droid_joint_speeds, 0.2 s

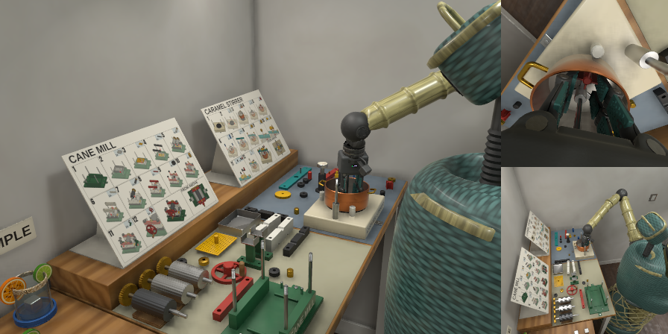R joints 144 45 43 131 -73 -68 101, 564 -203 92, 13 -8 -99, 53 85 0, 31. Torso joints 510. Base. Camera -284 712 632, 79 -51 -34, -55 -83 -3

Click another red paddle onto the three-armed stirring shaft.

[0.09, 0.01, 0.03, -0.01, 0.10, -0.06, -0.05, 0.81, 0.000, 0.000, 0.000, 0.00]
